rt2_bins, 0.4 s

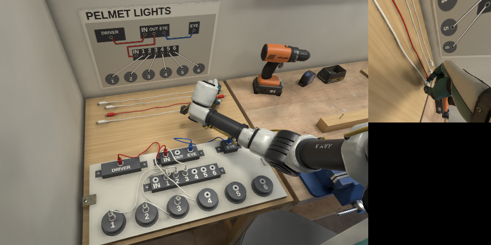R 403 -604 30, -42 -48 -77, 73 -68 3, 1, tips 15 34 124, 16 57 125, 7 44 68, -9 41 61, -22 40 55. Base. Camera 198 94 677, 30 -60 -74, -87 -49 4

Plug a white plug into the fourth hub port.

0 104 157 166 174 145 149 254 128 129 128 128 126 128 128 128 126 128 129 126 128 128 127 128 128 128
